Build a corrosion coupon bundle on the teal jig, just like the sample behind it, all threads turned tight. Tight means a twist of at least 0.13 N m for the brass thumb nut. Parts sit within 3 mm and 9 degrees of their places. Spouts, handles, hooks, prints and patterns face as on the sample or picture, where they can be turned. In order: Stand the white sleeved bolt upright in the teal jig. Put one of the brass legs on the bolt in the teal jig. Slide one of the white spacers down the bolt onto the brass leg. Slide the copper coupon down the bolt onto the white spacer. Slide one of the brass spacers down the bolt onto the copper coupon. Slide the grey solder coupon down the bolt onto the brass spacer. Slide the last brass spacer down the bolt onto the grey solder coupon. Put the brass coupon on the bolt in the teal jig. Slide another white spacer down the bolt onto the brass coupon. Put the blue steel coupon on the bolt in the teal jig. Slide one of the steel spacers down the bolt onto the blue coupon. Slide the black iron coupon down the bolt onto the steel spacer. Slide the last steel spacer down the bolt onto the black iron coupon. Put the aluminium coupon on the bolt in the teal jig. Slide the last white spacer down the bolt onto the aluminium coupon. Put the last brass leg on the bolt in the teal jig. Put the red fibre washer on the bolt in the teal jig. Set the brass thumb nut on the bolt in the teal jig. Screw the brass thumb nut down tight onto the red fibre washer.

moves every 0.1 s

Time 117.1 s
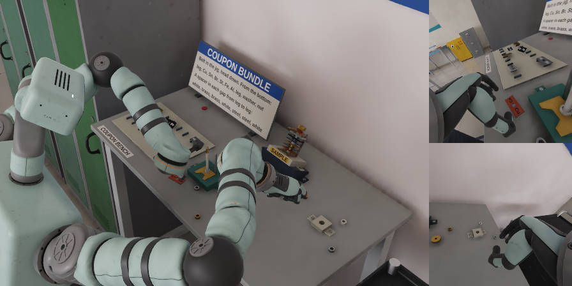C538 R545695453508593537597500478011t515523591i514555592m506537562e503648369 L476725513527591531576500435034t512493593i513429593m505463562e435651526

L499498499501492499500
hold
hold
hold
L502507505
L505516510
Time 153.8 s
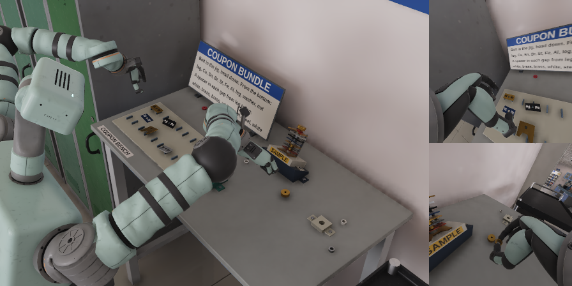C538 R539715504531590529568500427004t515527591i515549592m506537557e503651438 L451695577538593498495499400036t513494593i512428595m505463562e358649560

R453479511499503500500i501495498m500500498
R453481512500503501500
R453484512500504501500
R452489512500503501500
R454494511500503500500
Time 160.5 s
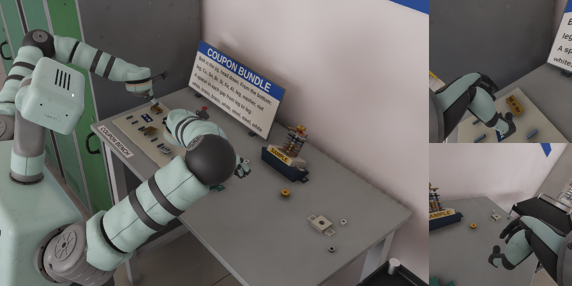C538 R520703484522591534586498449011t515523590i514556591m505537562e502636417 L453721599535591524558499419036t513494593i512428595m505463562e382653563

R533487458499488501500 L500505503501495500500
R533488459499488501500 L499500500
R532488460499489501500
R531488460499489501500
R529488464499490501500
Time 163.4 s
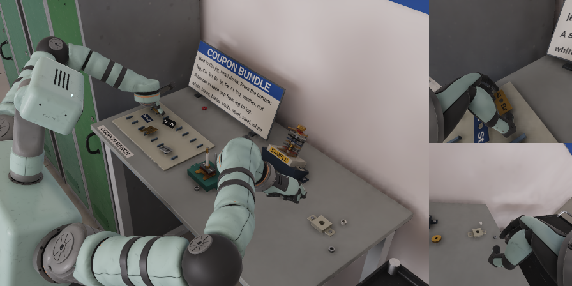C538 R545695454508593537598500478011t515523590i514556591m505537562e503647369 L457732602534591526560500420036t513494593i512428595m505463562e390659564

hold
Lt500498499i500502497
Lt500495497i500505497
Lt500495497
Lt501495498i501504499
Lt501496499i501504499
Lt500498500i500502499
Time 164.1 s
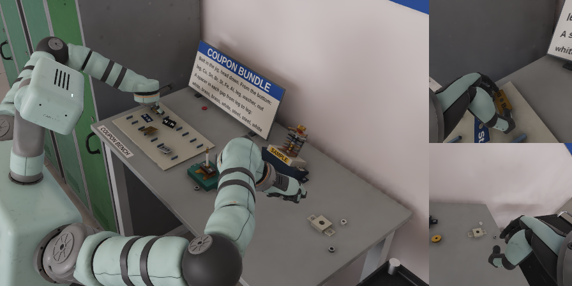C538 R545695454508593537598500478011t515523590i514556591m505537562e503647369 L457732602534591526560500420027t514488591i513433591m505463562e390659564

Lt499496500i500504499m500500498
Lm500500497
Lt500495499
Li500504499m500500497
Li501505499m500500497
Lt500495499
hold
Lm500500497
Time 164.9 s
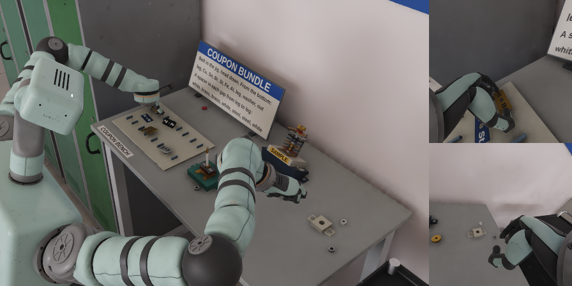C538 R545695454508593537598500478011t515523590i514556591m505537562e503647369 L456732602534591526560500420026t513487591i513433591m505463557e390659564

L499495500
L500490499
L501484497
L502479492i500505499m500499498
L509478477
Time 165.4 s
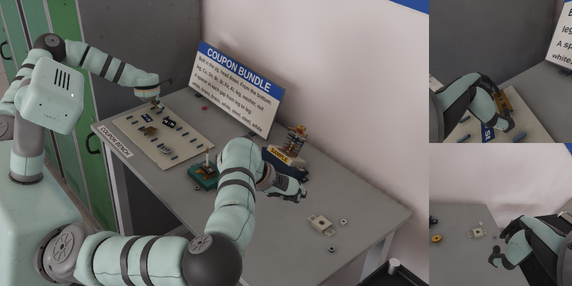C538 R545695454508593537598500478011t515523590i514556591m505537562e503647369 L458725599534591525560500420027t513487591i513433591m505463553e389656564

L516479462
L520481454
L521482452
L522482452
L521483452
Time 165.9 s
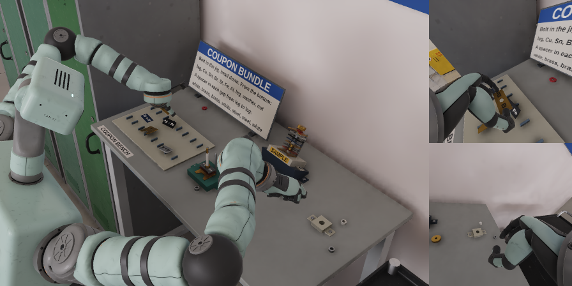C538 R545695454508593537598500478011t515523590i514556591m505537562e503647369 L469716574534590526560500420027t513487591i513433591m505462552e400648557

L520483452
L520482452
L521482452
L521484452
L521486452499500500500
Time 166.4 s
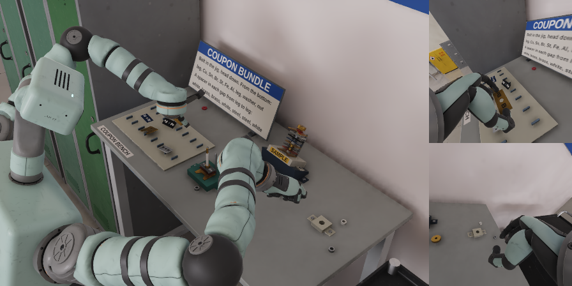C538 R545695453508593537598500478011t515523590i514556591m505537562e503647369 L481707548534591526560500420027t513487591i513433591m505462552e415642543

L521489451
R498498500 L521493451
L521496452
L519498455
L516499461
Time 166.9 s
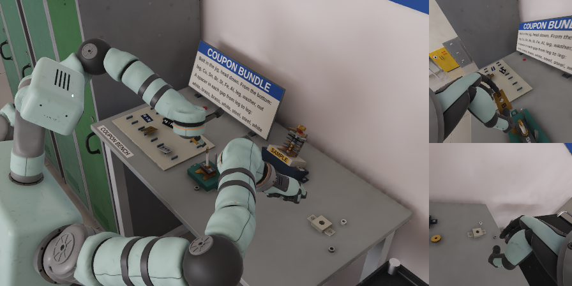C538 R545695453508593537598500478011t515523590i514556591m505537562e503647369 L493705522533591526561500421027t513487591i513433591m505462552e430641525

L511499471
L507499481
L503499491
hold
hold
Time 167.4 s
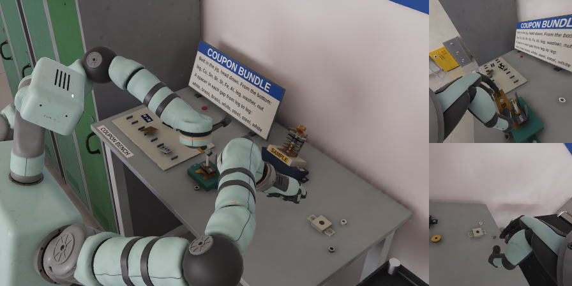C538 R545695454508593537598500478011t515523590i514556591m505537562e503647369 L496705514534591525561500420027t513487591i513433591m505462552e435643517

hold
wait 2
L498498501
L498498502
hold
hold
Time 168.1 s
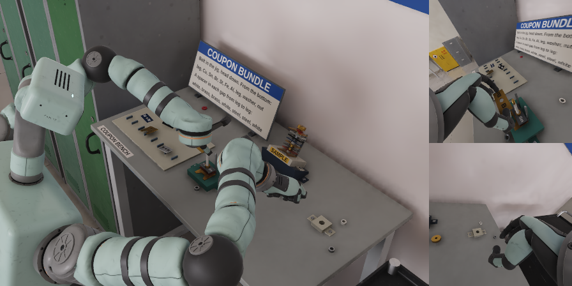C538 R545695453508593537598500478011t515523590i514556591m505537562e503647369 L496705515534591525560500420027t513487591i513433591m505462552e435643518

hold
L505501504499500500500
L510503508498500500500
L509505507498500500500
L505505505
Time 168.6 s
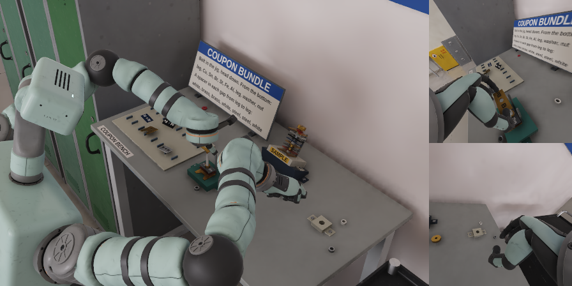C538 R545695454508593537598500478011t515523590i514556591m505537562e503647369 L500708517533591523561498420027t513487591i513433591m505462552e436645518

L501504502
L499504500
L498506500
L499508501
L499508501
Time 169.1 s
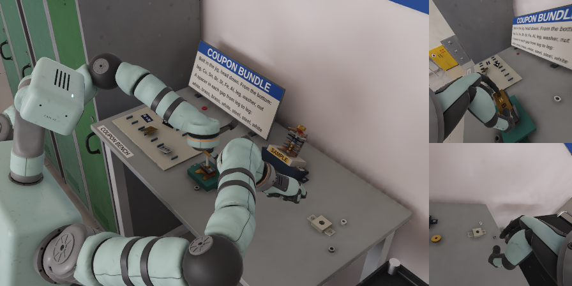C538 R545695453508593537598500478011t515523590i514556591m505537562e503647369 L501712518533591523561498420027t513487591i513433591m505462552e437648518

L498509500
L498512500
L498516500
L498517500
L499516500
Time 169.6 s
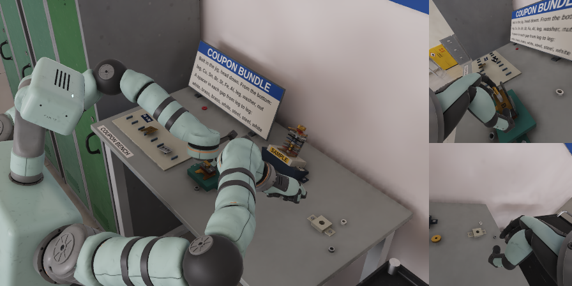C538 R545695453508593537598500478011t515523590i514556591m505537562e503647369 L501720518533591523560498420027t513487591i513433591m505462552e439653519

L499511500
L498507500
hold
hold
hold
Lt500498500i500503500
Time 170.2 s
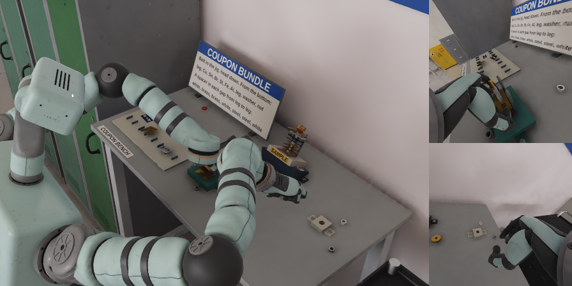C538 R545695453508593537598500478011t515523590i514556591m505537562e503647369 L501723518533591523560498420027t513487591i513433591m505462552e440655520

Lt499500500i500501500
Lt499501500i500499500
Lt499502500i500498500
Lt500503500i499497500
Lt501505503i500495503m500501504
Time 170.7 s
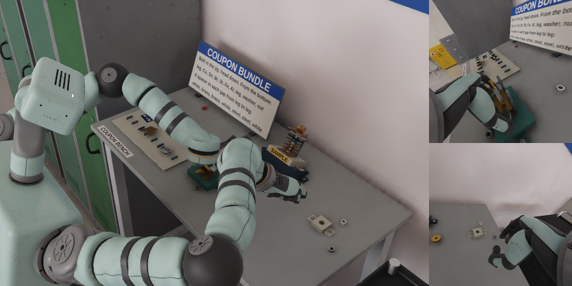C538 R545695453508593537598500478011t515523590i514556591m505537562e503647369 L501723518534591523560498420031t512490591i513431592m505462552e440655520

Lm500500505
Lt501503502m500500506
Lt500502501m500500505
Lm500500504
L498497500m500501504
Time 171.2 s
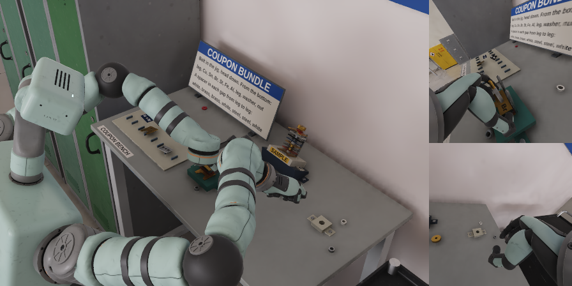C538 R545695453508593537598500478011t515523590i514556591m505537562e503647369 L501723518533591523560498420036t513494594i513428594m505463560e440655520

Le500503502
L499497500
L499498501
hold
hold
hold
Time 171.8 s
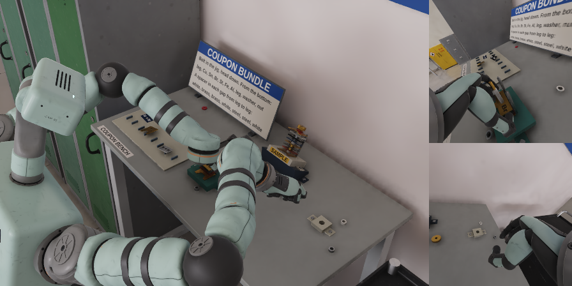C538 R545695453508593537598500478011t515523590i514556591m505537562e503648369 L501723518534591523560498420036t513494594i513428594m505464562e440655520

L496493499t500495497i500506497
L494486497t501489497i501511497
L491477494500502500500t501489497i501511498
L490469493500504500500t501490498i500506499
L497466498500507500500t500497499i500505500
